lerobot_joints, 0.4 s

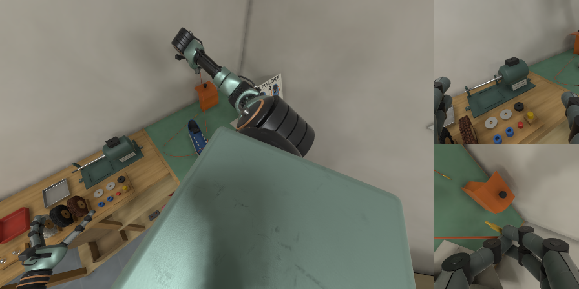R joints 29 52 80 12 -92 49, 529 -703 1217, 18 -63 -76, 35 -68 64, 0, tips 0 -2 143, 12 3 145, -12 2 145. L joints 5 12 87 86 -53 -1, 589 133 1075, 62 -76 -19, -78 -59 -20, 126, tips 0 75 145, 12 -74 147, -12 -74 147. Torso joints 901. Base. Head -62 57. Camera 86 -63 1649, 25 -48 -84, -89 -46 0
{"right_j1.pos": 28.8, "right_j2.pos": 52.3, "right_j3.pos": 80.5, "right_j4.pos": 12.2, "right_j5.pos": -92.5, "right_j6.pos": 49.1, "right_grip.pos": 0, "right_thumb_x.pos": 0.0, "right_thumb_y.pos": -2.0, "right_thumb_z.pos": 143.4, "right_index_x.pos": 11.5, "right_index_y.pos": 3.1, "right_index_z.pos": 145.4, "right_middle_x.pos": -11.5, "right_middle_y.pos": 2.1, "right_middle_z.pos": 145.1, "left_j1.pos": 4.6, "left_j2.pos": 11.8, "left_j3.pos": 87.2, "left_j4.pos": 86.4, "left_j5.pos": -52.8, "left_j6.pos": -1.2, "left_grip.pos": 100, "left_thumb_x.pos": 0.0, "left_thumb_y.pos": 75.1, "left_thumb_z.pos": 145.4, "left_index_x.pos": 11.5, "left_index_y.pos": -74.1, "left_index_z.pos": 146.5, "left_middle_x.pos": -11.5, "left_middle_y.pos": -74.1, "left_middle_z.pos": 146.5, "t1.pos": 901.2, "forward.pos": 0.0, "left.pos": 0.0, "turn_left.pos": 0.0, "pan.pos": -62.4, "tilt.pos": 57.2}

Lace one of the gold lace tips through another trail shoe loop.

{"right_j1.pos": 38.4, "right_j2.pos": 53.6, "right_j3.pos": 82.1, "right_j4.pos": 3.1, "right_j5.pos": -98.6, "right_j6.pos": 83.6, "right_grip.pos": 0, "right_thumb_x.pos": 0.0, "right_thumb_y.pos": 13.1, "right_thumb_z.pos": 133.9, "right_index_x.pos": 11.5, "right_index_y.pos": -9.5, "right_index_z.pos": 138.9, "right_middle_x.pos": -11.5, "right_middle_y.pos": -10.0, "right_middle_z.pos": 138.8, "left_j1.pos": 4.6, "left_j2.pos": 11.8, "left_j3.pos": 87.3, "left_j4.pos": 86.4, "left_j5.pos": -52.8, "left_j6.pos": -1.2, "left_grip.pos": 100, "left_thumb_x.pos": 0.0, "left_thumb_y.pos": 75.2, "left_thumb_z.pos": 145.4, "left_index_x.pos": 11.5, "left_index_y.pos": -74.1, "left_index_z.pos": 146.5, "left_middle_x.pos": -11.5, "left_middle_y.pos": -74.1, "left_middle_z.pos": 146.5, "t1.pos": 901.1, "forward.pos": -0.1, "left.pos": -0.1, "turn_left.pos": 0.0, "pan.pos": -62.3, "tilt.pos": 57.2}
